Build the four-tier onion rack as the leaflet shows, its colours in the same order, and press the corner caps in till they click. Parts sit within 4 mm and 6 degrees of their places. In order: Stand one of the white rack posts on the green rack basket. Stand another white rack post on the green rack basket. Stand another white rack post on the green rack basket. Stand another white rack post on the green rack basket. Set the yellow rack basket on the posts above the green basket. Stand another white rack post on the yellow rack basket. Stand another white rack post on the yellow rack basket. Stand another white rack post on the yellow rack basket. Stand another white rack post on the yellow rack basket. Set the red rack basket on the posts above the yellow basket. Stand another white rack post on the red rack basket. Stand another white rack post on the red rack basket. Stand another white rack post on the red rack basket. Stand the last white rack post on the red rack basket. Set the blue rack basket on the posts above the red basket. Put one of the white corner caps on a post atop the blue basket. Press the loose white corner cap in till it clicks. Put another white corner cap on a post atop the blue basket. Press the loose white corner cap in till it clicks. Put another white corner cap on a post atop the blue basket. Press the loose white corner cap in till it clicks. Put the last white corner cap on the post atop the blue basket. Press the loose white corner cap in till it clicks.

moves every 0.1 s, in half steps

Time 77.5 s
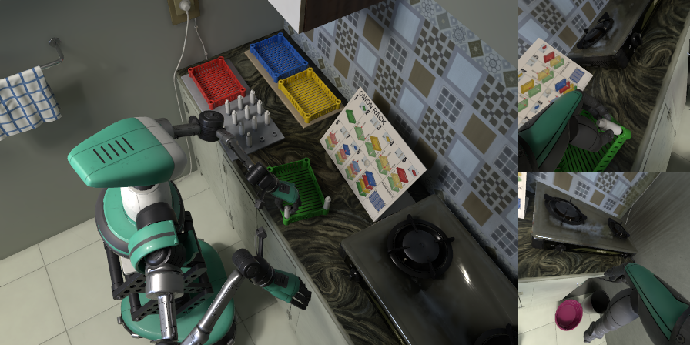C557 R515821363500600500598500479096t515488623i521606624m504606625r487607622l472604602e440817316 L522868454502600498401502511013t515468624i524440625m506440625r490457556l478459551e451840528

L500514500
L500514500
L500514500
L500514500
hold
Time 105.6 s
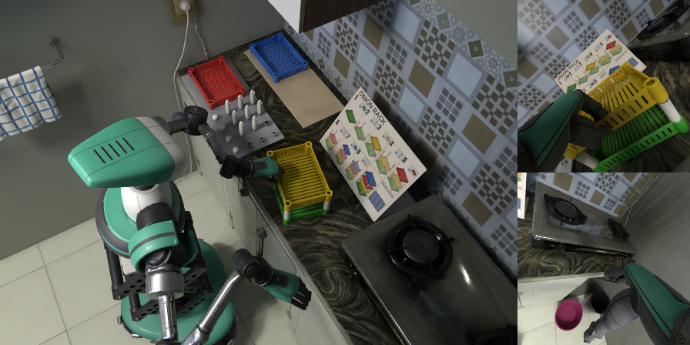C557 R515821363500600500598500479096t515488623i521606624m504606625r487607622l472604602e440817316 L513863481535593511410536476000t516460622i524448625m506448625r490457556l478458551e434849542

L500508500
L500508500
hold
hold
Lt507456470i491530480m496531474
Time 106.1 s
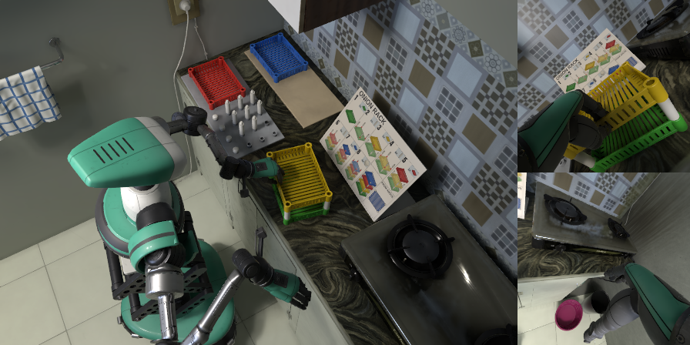C557 R515821363500600500598500479096t515488623i521606624m504606625r487607622l472604602e440817316 L513864481535593511410537476000t516460622i524448625m506448625r490457556l478458551e434850542

hold
L500498500
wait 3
L500500500t505461478i493526484m497527479
Lt502482493i497512495m499513493
Lt500501500i500499500m500499500
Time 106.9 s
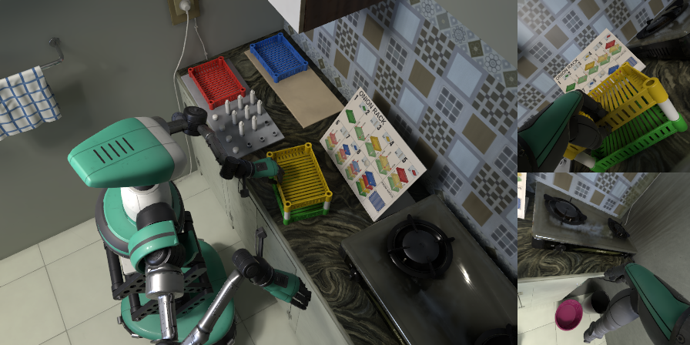C557 R515821363500600500598500479096t515488623i521606624m504606625r487607622l472604602e440817316 L513864481535593511410537476000t515461623i524448625m503448626r490457556l478458551e434850542

hold
Lt500501500i500498500m504498500
Lt500501499i500499499m502499499
Lt500504499i500496499m500496499
Lt500508501i500491500m500491499r500500503l500500503
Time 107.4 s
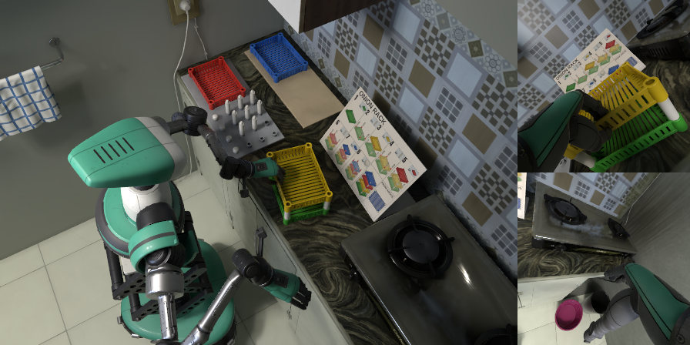C557 R515821363500600500598500479096t515488623i521606624m504606625r487607622l472604602e440817316 L513864481535593511410537476006t515464622i524444625m506444625r490457556l478458551e434850542

Lt500508502r500502506l501502505
Lt500504502i500495500m500495500r500502504l500501503
Lt500502501i500497500m500497500r500502505l501502505
L500486500t500506500i500493500m500493500r500501505
L499470502m500493500
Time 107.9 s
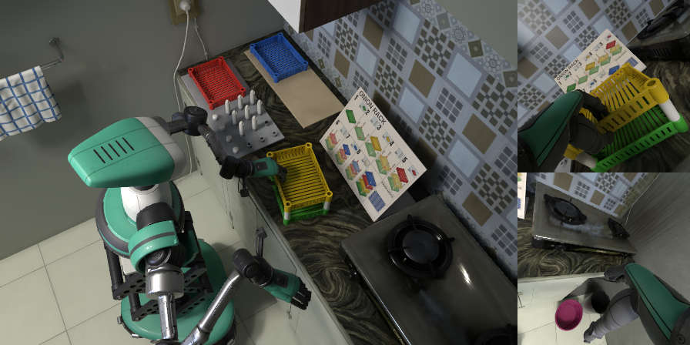C557 R515821363500600500598500479096t515488623i521606624m504606625r487607622l472604602e440817316 L513862481535593511410537476025t515473624i524433625m506433625r490460564l479461558e434850542

L498450499r500500502l500500502
L498436499r500500501l500500501
L498440499
L500454500
L500474500
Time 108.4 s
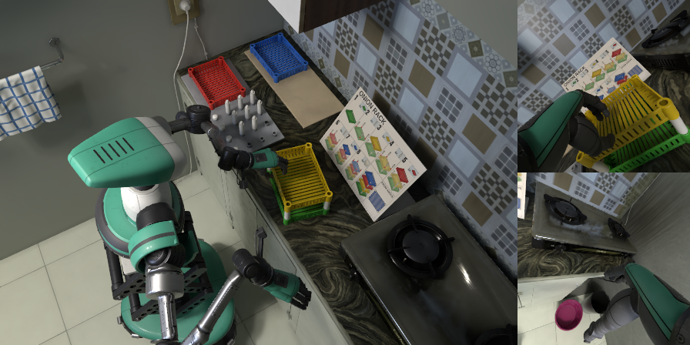C557 R515821363500600500598500479096t515488623i521606624m504606625r487607622l472604602e440817316 L513849481535593511410537476031t515476624i524430625m506430625r490460566l479461559e438846541

hold
hold
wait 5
B500498503
B502489514
B506476531
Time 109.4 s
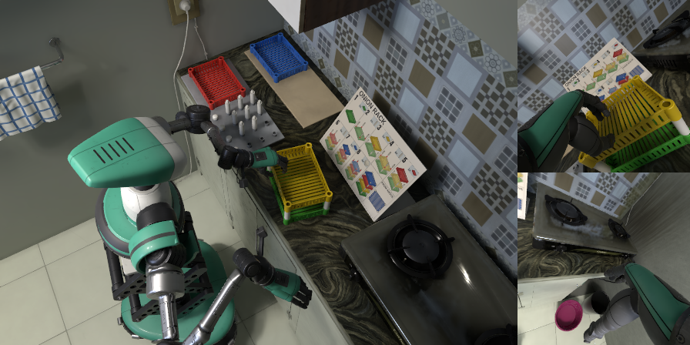C557 R515820364500600500598500479096t515488623i521606624m504606625r487607622l472604602e443817316 L513849481535593511410537475031t515476624i524430625m506430625r490460566l479461559e438845540

B510463548
B513454559
B514450565
B514451564
L499500504 B512457557
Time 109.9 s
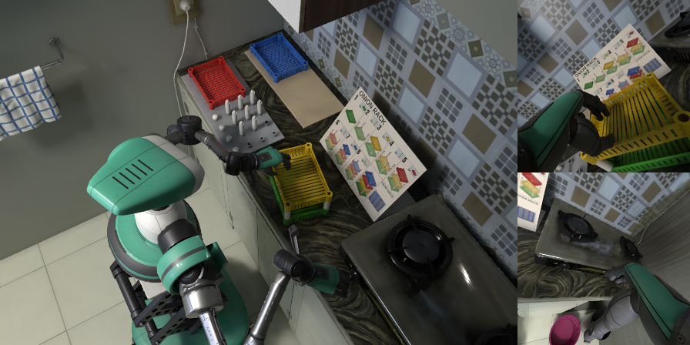C557 R544821370500600501600500501096t515488623i521606624m504606625r487607622l472604602e481817308 L516849484532593519418537456031t515476624i524430625m506430625r490460566l479461559e431845527

B509467544
B505480527
hold
hold
hold
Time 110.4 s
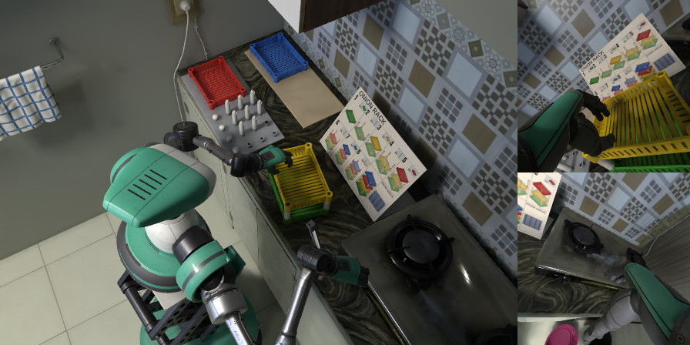C557 R555821375500600500600500509096t515488623i521606624m504606625r487607622l472604602e498817307 L517849486530593522422537449031t515476624i524430625m506430625r490460566l479461559e428845521

hold
hold
hold
hold
hold
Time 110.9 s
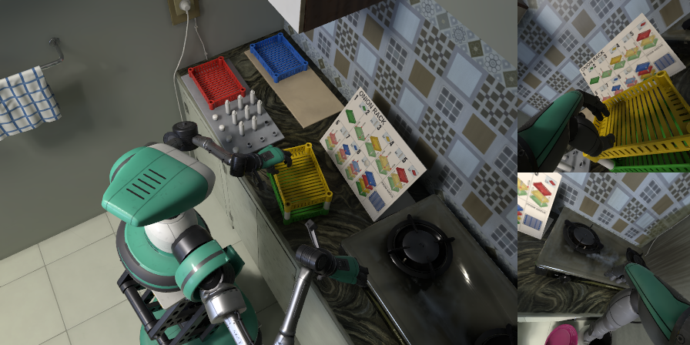C557 R555821375500600500600500509096t515488623i521606624m504606625r487607622l472604602e498817307 L517849486530593522422537449031t515476624i524430625m506430625r490460566l479461559e428845521

hold
hold
L495500518499498502500
L488502541497498505500
L480504567493496507500
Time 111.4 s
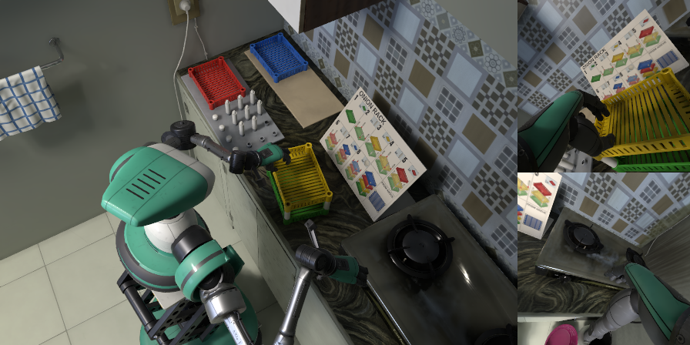C557 R555821375500600500600500509096t515488623i521606624m504606625r487607622l472604602e498817307 L516849490528594521422535448031t515476624i524430625m506430625r490460566l479461559e425845522

L475504585491494509500
L471504597493492510500
L471506600493492510500e432480528
L470508601490494510500
L470508601490494510500
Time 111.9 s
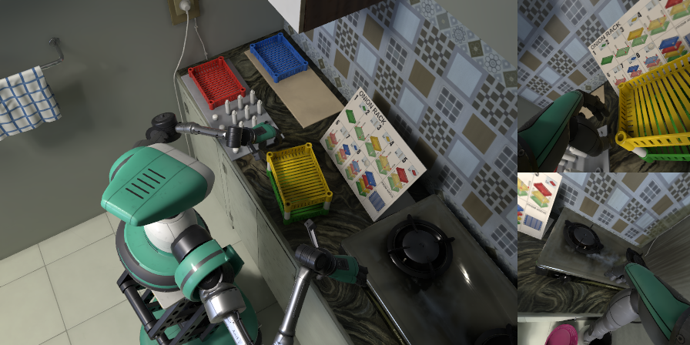C557 R555821375500600500600500509096t515488623i521606624m504606625r487607622l472604602e498817307 L508851514519597515423524441031t515476624i524430625m506430625r490460566l479461559e408842529

L469512600490492510500
L470514599492492511500
L471516600492492511500
L471518600492492511500
L471520600490492510500
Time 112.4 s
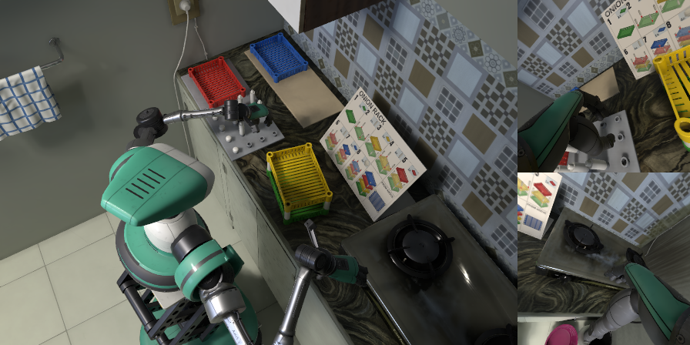C557 R555821375500600500600500509096t515488623i521606624m504606625r487607622l472604602e498817307 L499855540508599507425511435031t515476624i524430625m506430625r490460566l479461559e396838531

L471520597491494509500e477482506
L472520593493494510500
L475518585494494508500
L483522559497496505500
L490526532498498503500
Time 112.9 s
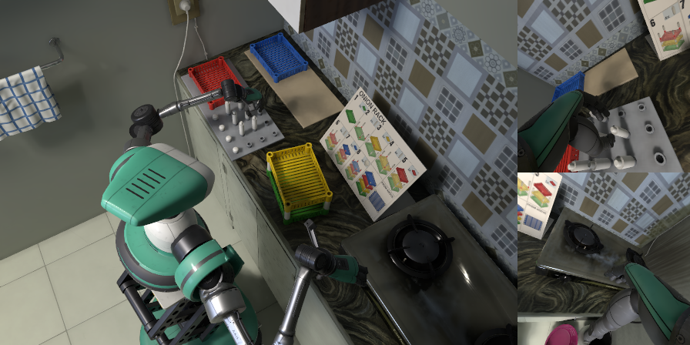C557 R555821375500600500600500509096t515488623i521606624m504606625r487607622l472604602e498818307 L492861562501600500428501431031t515476624i524430625m506430625r490460566l479461559e393835531

L496518512
hold
hold
L500500497
L498502499
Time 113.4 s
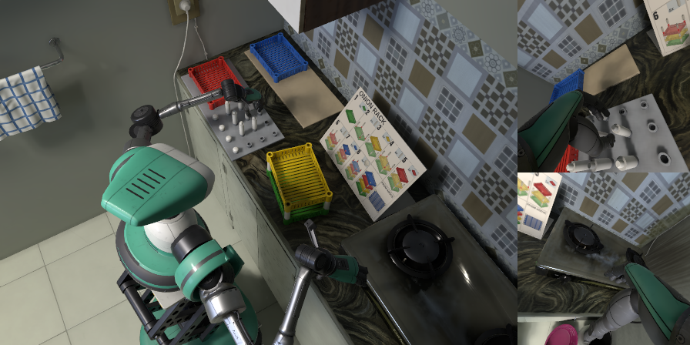C557 R555821375500600500600500509096t515488623i521606624m504606625r487607622l472604602e498818307 L491863564500600500428500430031t515476624i524430625m506430625r490460566l479461559e393836531

L500516500
L500530500t500498500i500502500m500502500
L500544500t500496500i499502500
L500550500t500499500
L500546500t500494500i500506500m500506500
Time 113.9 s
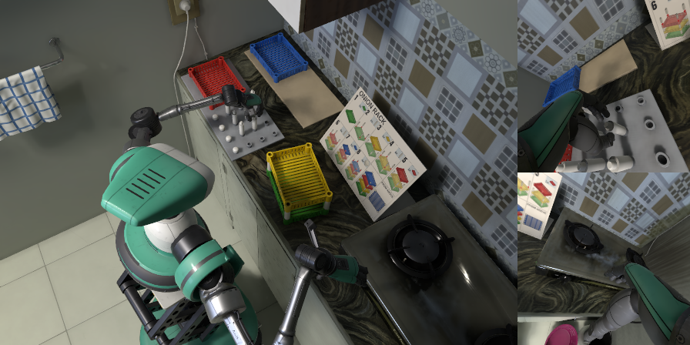C557 R555821375500600500600500509096t515488623i521606624m504606625r487607622l472604602e498818307 L491871564500600500428500430027t515474624i523432625m506432625r490460566l479461559e391838530

L500534500t500491500i500504500m500509500
L500518500i500505500m500504500
Lt500497500i500505500m500505500
Lt500501500i500501500m500501500
Lt500495498i499503499m500504499r500500499l500500499
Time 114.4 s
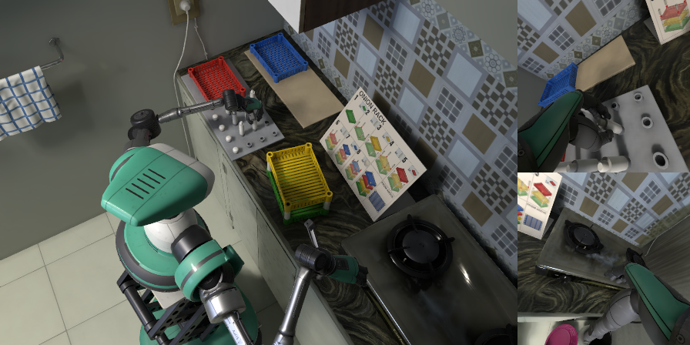C557 R555821375500600500600500509096t515488623i521606624m504606625r487607622l472604602e498818307 L491876564500600500428500430016t515469624i524437626m506439625r490460566l479461559e391839530

Lt501487496i499504498m500505498r500500497l500500497
L500496500t502483495i499507498m500507497l501500497
L500478500t502484495i499507498r500500497
L502454497i499508498m499508497r500500497l501499498
L509430484i499509497l501499498
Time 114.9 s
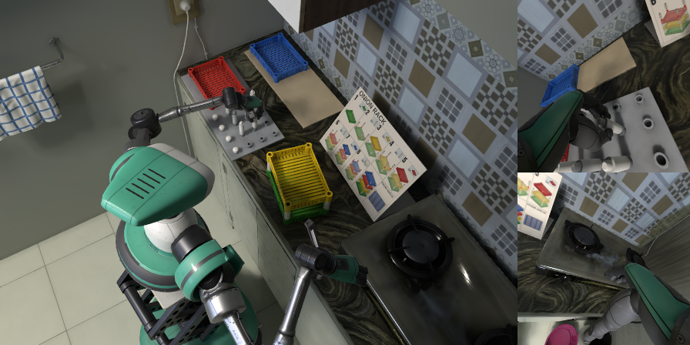C557 R555821375500600500600500509096t515488623i521606624m504606625r487607622l472604602e498818307 L491872563500600500428500430013t515466624i524437625m506439625r490460562l479461556e391838530

L521418466500504500500r500500497l500500498
L537424443500510500500r500500497l500500498
L550440425500514500500e552490502
L554450416500514500500t501485495r500499497l500499498
L555450414500514500500
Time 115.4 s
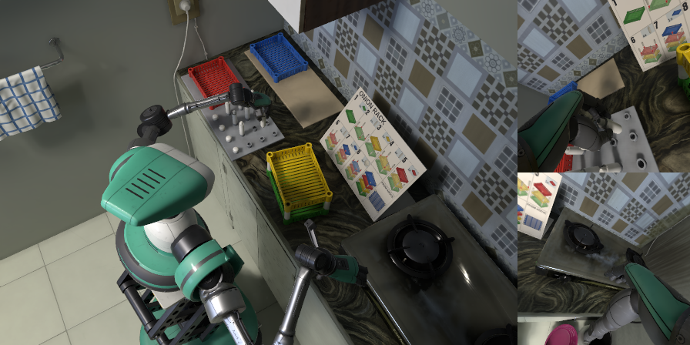C557 R555821375500600500600500509096t515488623i521606624m504606625r487607622l472604602e498817307 L502854548500600500423500437012t515466624i524438625m506440625r490460558l479460553e403836531

L554452416500516500500
L554452416500516500500r500499499l500499499
L555456414500516500500
L558462411500514500500
L559470409500514500500r499499499
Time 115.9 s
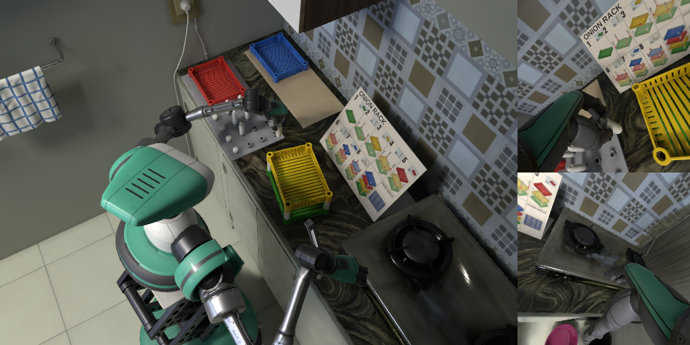C557 R555821375500600500600500509096t515488623i521606624m504606625r487607622l472604602e498817307 L517843526500600500415500448012t515466624i524438625m506440625r490458557l478458551e422833528

L560476408500516500500e570482473
L560484408498516499500e567482471
L560490408498514499500
L560494408500514500500
L561494406500516500500
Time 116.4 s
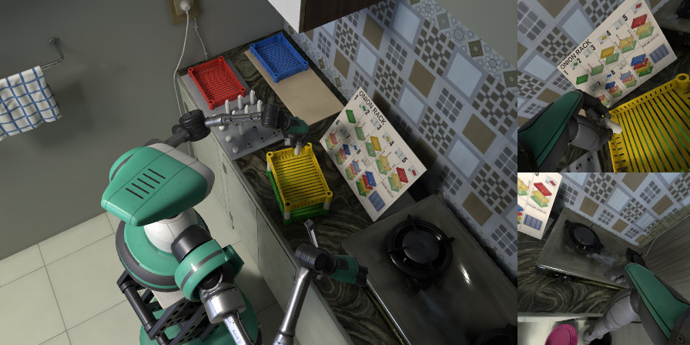C557 R555821375500600500600500509096t515488623i521606624m504606625r487607622l472604602e498817307 L533839502500600500408500460012t515466624i524438625m506440625r490458556l478458551e441829519

L559494405500516500500
L558494407500514497500
L560494408500514497500
L560494408498514499500
L559494409500514500500
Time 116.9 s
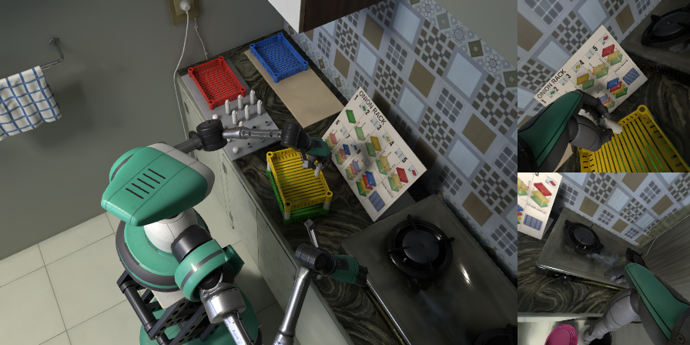C557 R555821375500600500600500509096t515488623i521606624m504606625r487607622l472604602e498817307 L550837478499600500404499473012t515466624i524438625m506440625r490458556l478458551e457825504

L553498418501514498500e542464444
L536510442e521468471
L519520469500504497500e505482493
L507518490e498496503
hold
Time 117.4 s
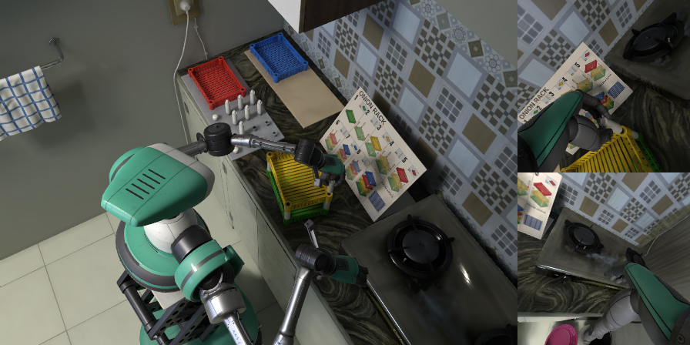C557 R555821375500600500600500509096t515488623i521606624m504606625r487607622l472604602e498817307 L558840464500600500402500480012t515466624i524438625m506440625r490458556l478458551e463819497

hold
hold
L501510506
L501520508
L501522508
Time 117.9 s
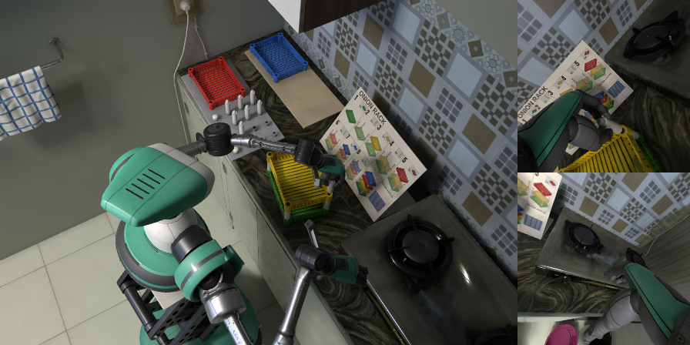C557 R555821375500600500600500509096t515488623i521606624m504606625r487607622l472604602e498817307 L559842465500600500402500479012t515466624i524438625m506440625r490458556l478458551e462820497

L500518503
L500516500
L498514499
L500514500
L500512500
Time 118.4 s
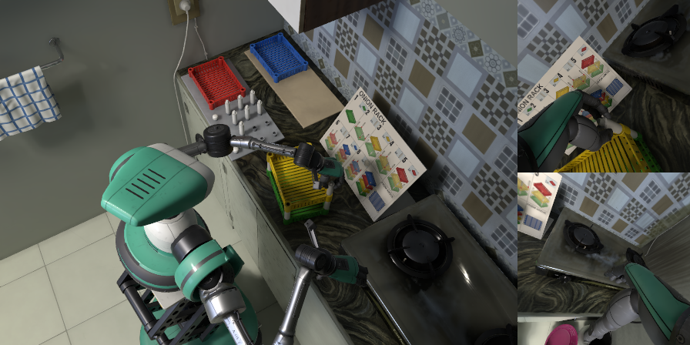C557 R555821375500600500600500509096t515488623i521606624m504606625r487607622l472604602e498817307 L559847466500600500402500480012t515466624i524438625m506440625r490458556l478458551e462823498

L500508500
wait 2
Lt501492498i499504499m500503499
Lt501500500i500501500m500501500
Lt500501500i500499500m500499500
Lt500501500i500498500m500498500
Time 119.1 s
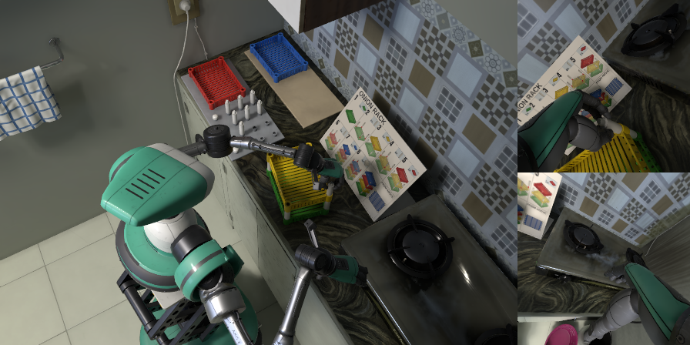C557 R555821375500600500600500509096t515488623i521606624m504606625r487607622l472604602e498817307 L559847466501600500402501479014t516468624i524437625m506440625r490458556l478458551e462823498

Lt500501500i500497500m500497500
Lt500502500m500497500
hold
Lt500502500m500497500r500501502l500501502
Lr500501504l501502503
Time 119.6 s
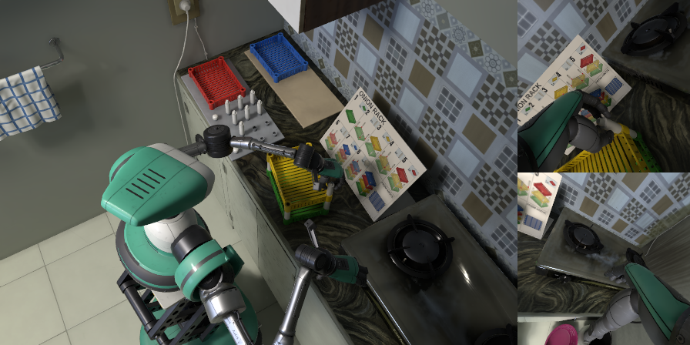C557 R555821375500600500600500509096t515488623i521606624m504606625r487607622l472604602e498817307 L559848466500600500402500479020t515470624i524434625m506436625r490458556l478459552e462823498

Lt500501500i499500500r501503505l501503504
L499488502t500506500i499496500m501495500r500501506l501501505
L499466502r500500504
L494442505i500496500r500499503
L483424517500498500500m500498500r500500502l500500502
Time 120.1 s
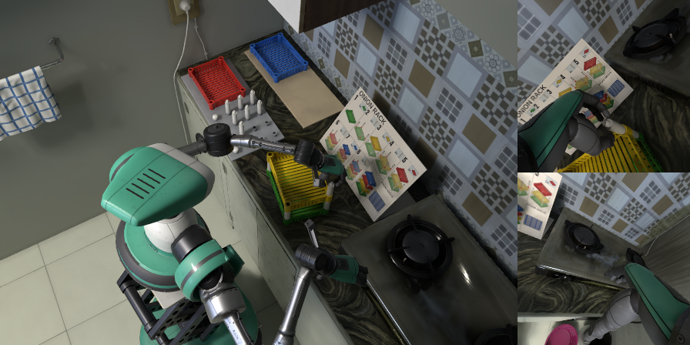C557 R555821375500600500600500509096t515488623i521606624m504606625r487607622l472604602e498817307 L558842466500600500402500479031t515476624i524430625m507431625r490459564l479461558e462820498

L465436539500494500500r500500502
L444470566500488500500e460498560
L430504583500484500500r500500501
L426520588500484500500
L427528586499484502500
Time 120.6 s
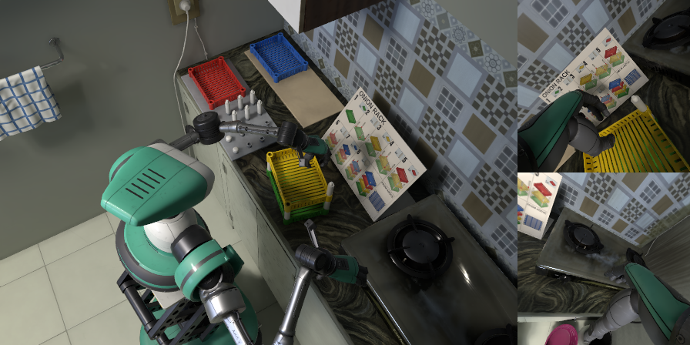C557 R555821375500600500600500509096t515488623i521606624m504606625r487607622l472604602e498817307 L546834480501600500404501471032t515477624i524430625m506430625r490459565l478461559e451821512

L430528583499484502500
L430528583500484503500
L429528584500484503500e423518551
L427528586499484502500e415516548
L427528583500484500500e415516541
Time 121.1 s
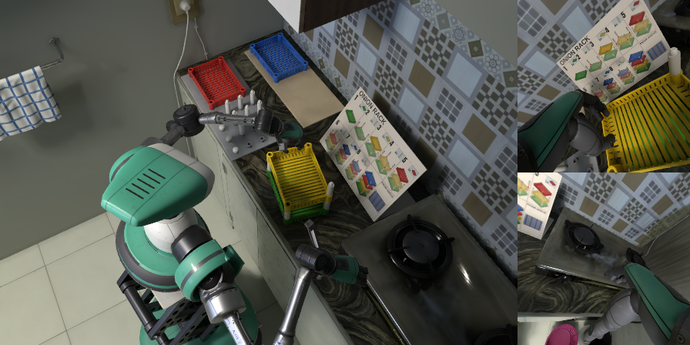C557 R555821375500600500600500509096t515488623i521606624m504606625r487607622l472604602e498817307 L527842502501600500410501457032t515477624i524430625m506430625r490460566l478461559e431828526

L428528581502486501500e413514534
L430528583500486503500
L430528583499484502500
L430528583500484500500
L429526584500484500500
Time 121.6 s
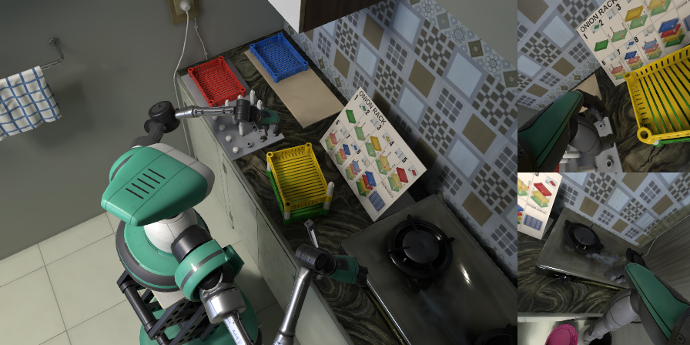C557 R555821375500600500600500509096t515488623i521606624m504606625r487607622l472604602e498817307 L506850526501600500417501444032t515477624i524430625m506430625r490460566l478461559e407831532

L429526584499484502500
L430526583499484502500
L428528581502484501500
L429526580502484501500e420474495
L433526578500486500500
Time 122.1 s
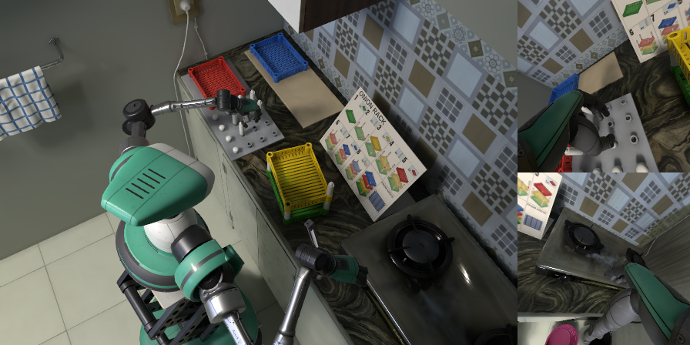C557 R555821375500600500600500509096t515488623i521606624m504606625r487607622l472604602e498817307 L486857547500600500426500432032t515477624i524430625m506430625r490460566l478461559e385828532

L447526565500488500500
L465530539
L483524520500496500500
hold
hold
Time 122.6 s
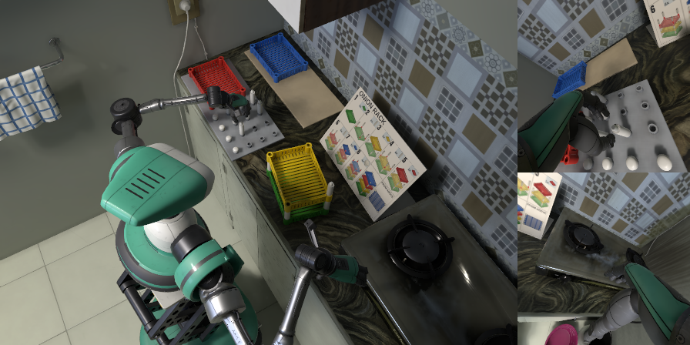C557 R555821375500600500600500509096t515488623i521606624m504606625r487607622l472604602e498817307 L478863557500600500431500428032t515477624i524430625m506430625r490460566l478461559e376825530

L501500498
hold
L500508500
L500522500
L500538500t500499500i500501500m500501500
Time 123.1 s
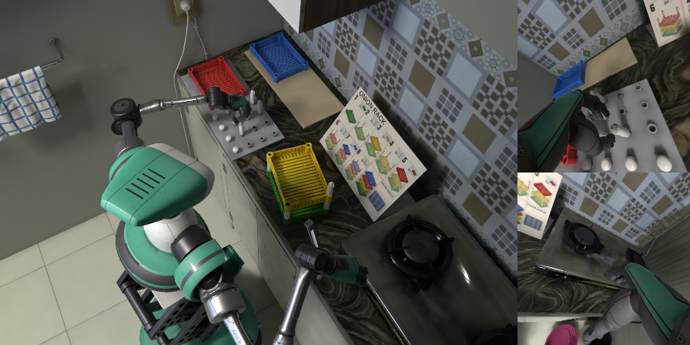C557 R555821375500600500600500509096t515488623i521606624m504606625r487607622l472604602e498817307 L478865557500600500431500428032t515477624i524430625m506430625r490460566l478461559e376825530

L498550499t500493499i500503499m500503499r500500499
L500548500t500496500i500505500m500505500r500500501
L500540500t500491500i500509500m500509500
L500526500t500500501i500499500m500500501r500500501
Lt500492498i499503499m500503499r500500498l501500499
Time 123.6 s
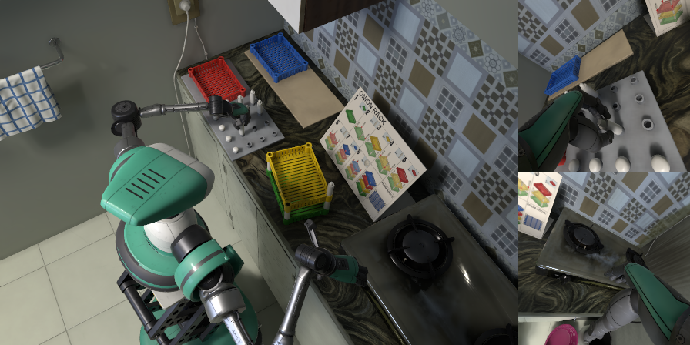C557 R555821375500600500600500509096t515488623i521606624m504606625r487607622l472604602e498817307 L478876557500600500431500428018t515470624i524436625m506437625r490460566l478461559e376828530

Lt500498500i500504500m500503500r500500499l500500501
Lt500497500i500503500r500501500
Lt500504501i500497501m500501501r500500501l500500501
Lt501495498i500500499m500500499l501500499
L500488500t501488496i499504499m500503498r500500497l501500497
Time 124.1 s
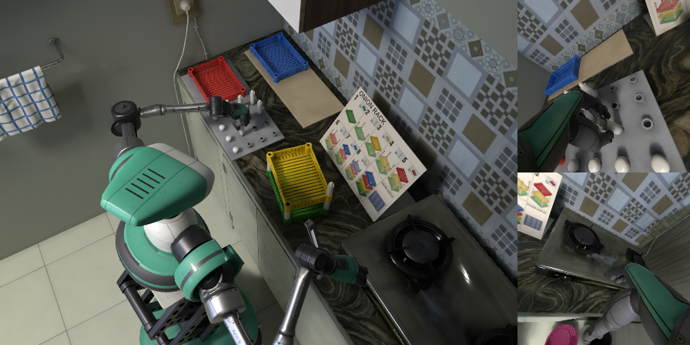C557 R555821375500600500600500509096t515488623i521606624m504606625r487607622l472604602e498817307 L478876557500600500431500428018t515469624i524435625m506438626r490460566l479461560e375828530

L500466500t501490498m500505498
L505440489500502500500t500494499r500500497l501500497
L511420471499504502500t500493498i499506498m500506498r500500497l501500498
L520418448500510500500t500490497r500500497l500500498
L530430426502514501500t501489497l500500498
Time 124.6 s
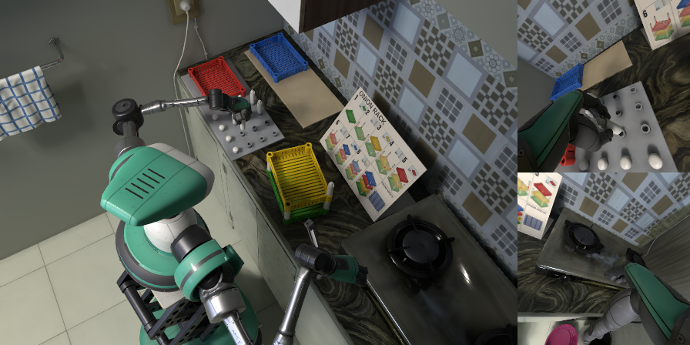C557 R555821375500600500600500509096t515488623i521606624m504606625r487607622l472604602e498817307 L480861551500600500428500430014t515467624i523437625m507439625r490460561l479461555e378826531

L536442410500518500500t501487496i500506499m499506498r500500497l500500498e545506509
L539448406499518502500t501486496l500499498e554504511
L539450406499518502500t501485495i499508498m499507497r500499497l500499498
L539450406500520500500l500499498
L539454403500520500500t501485495i498509497m500508497
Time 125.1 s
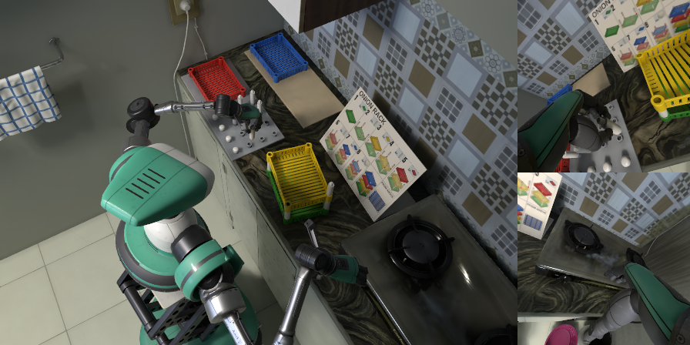C557 R555821375500600500600500509096t515488623i521606624m504606625r487607622l472604602e498817307 L491847527500600500418500443013t515466624i524437625m506439625r491460558l479460552e393827533

L540460401500518500500r499499499l500499499
L541468399500518500500
L542478398500518500500
L542486395497518500500r500498499e585496484
L542492395497520500500
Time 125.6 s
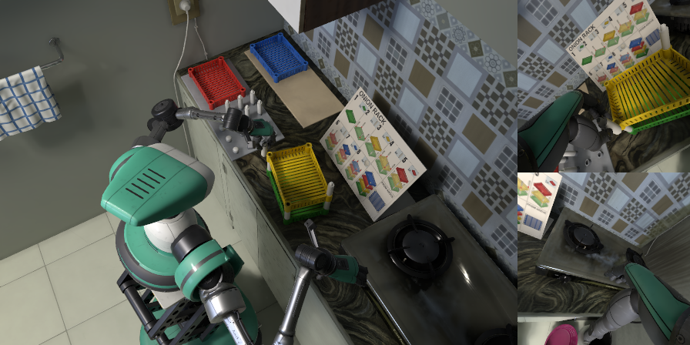C557 R555821375500600500600500509096t515488623i521606624m504606625r487607622l472604602e498817307 L502839500500600500409500458013t515466624i524437625m506439625r490459557l478459551e415828531

L542492395500520500500
L542494395500518500500
L545494395498518499500
L545494395498520499500
L541494397500518500500
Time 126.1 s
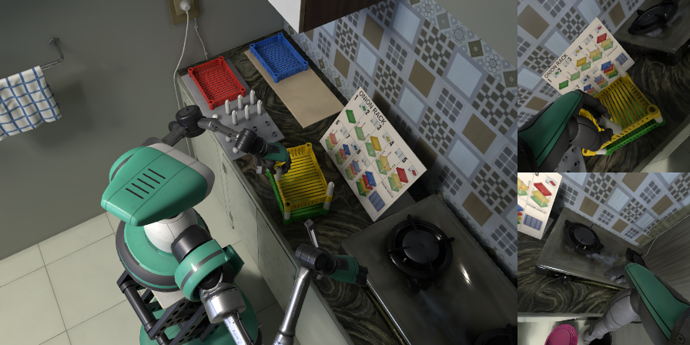C557 R555821375500600500600500509096t515488623i521606624m504606625r487607622l472604602e498817307 L514838473499600500403499474013t515466624i524437625m506439625r490457556l478459551e438827522

L540494401501518498500e569482451
L532502420500514497500
L520518451498508499500
L509522477
hold
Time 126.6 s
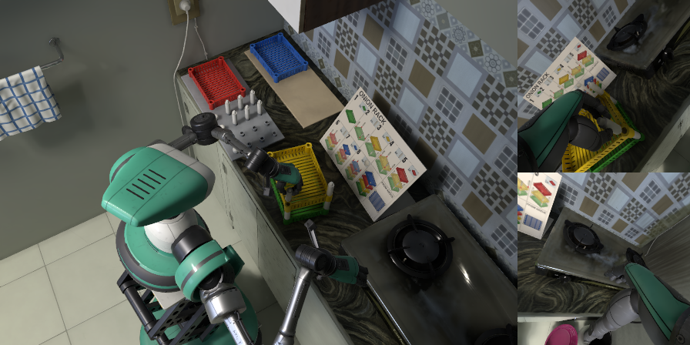C557 R555821375500600500600500509096t515488623i521606624m504606625r487607622l472604602e498818307 L522840455499600500401499484013t515466624i524437625m506439625r490457556l478459551e449826513

hold
hold
hold
L498510499499500494500
L497520500497500490500
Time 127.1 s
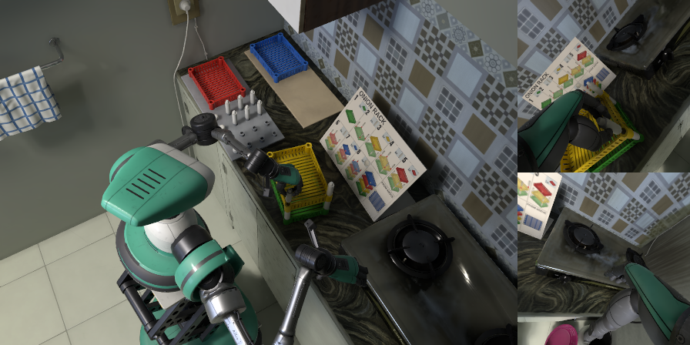C557 R555821375500600500600500509096t515488623i521606624m504606625r487607622l472604602e498818307 L522841455501600500401501484013t515466624i524437625m506439625r490457556l478459551e449827514

L497522500496502492500
L497516500
L500514500500500500500
L500514500
L500514500
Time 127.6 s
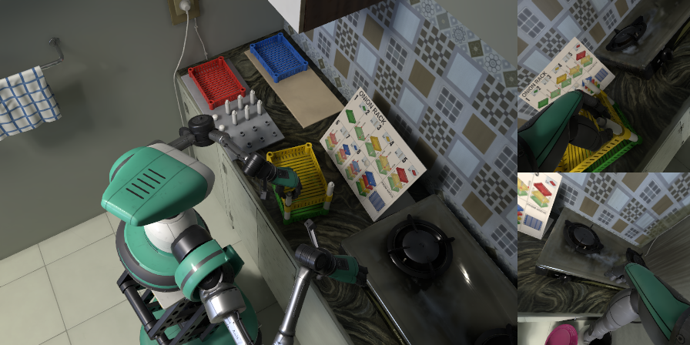C557 R555821375500600500600500509096t515488623i521606624m504606625r487607622l472604602e498818307 L522845455505600498401504485013t515466624i524437625m506439625r490457556l478459551e446830515

L500514500
hold
hold
hold
Lt501488497i499507498m500505498
Lt500496499i500502499m500502499
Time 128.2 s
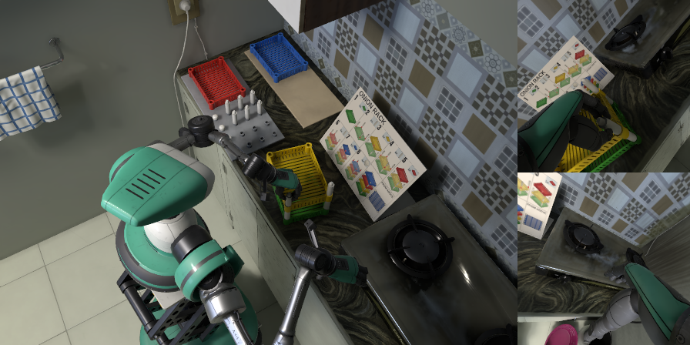C557 R555821375500600500600500509096t515488623i521606624m504606625r487607622l472604602e498818307 L522847455505600498401504485012t515466624i524438625m506440625r490457556l478459551e446831515

Lt500501500i500499500m500499500
Lt500501500i500498500
Lt500502500i500498500m500498500
Lt500502500i500498500m500497500
Li500498500
Li500499500m500497500r500500501l500500501
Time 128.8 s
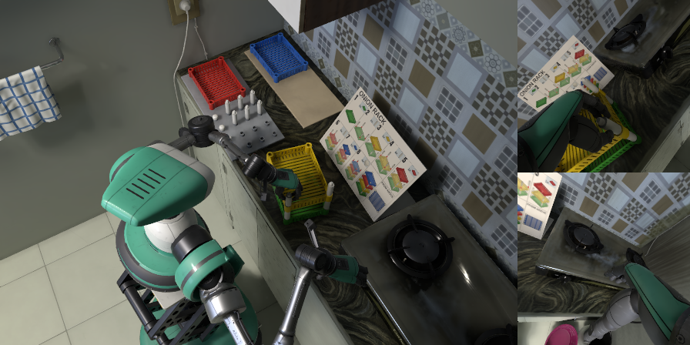C557 R555821375500600500600500509096t515488623i521606624m504606625r487607622l472604602e498818307 L522848455504600498401504484020t515470624i524434625m506436625r490457556l478459551e446831515

L500496500t500503500i500499500m500497500r500500503
L500478500t500506500i500496500m500494500r500501504l501502505
L498454503t500506500r500502507l500501503
L496432517500498500500l501503504
L493426534500496500500t500502500r500500503l501502503
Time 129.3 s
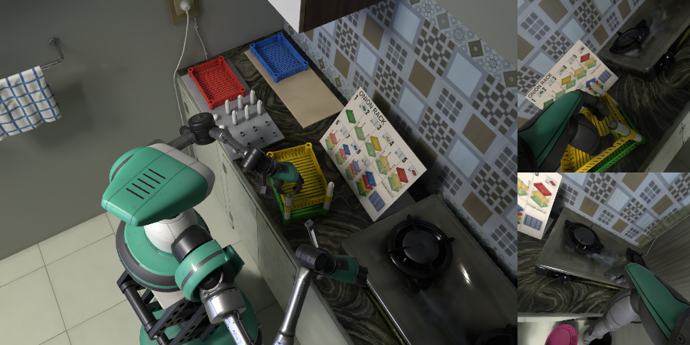C557 R555821375500600500600500509096t515488623i521606624m504606625r487607622l472604602e498818307 L521837457505600498401504483031t515476624i524430625m506430625r490459563l479461556e447827515

L487450567500492500500r500500502l501501503
L482486595499486502500r500500502e448494542
L482512609500484503500
L481518611502484501500r500501501l500499501
L481524607500484500500
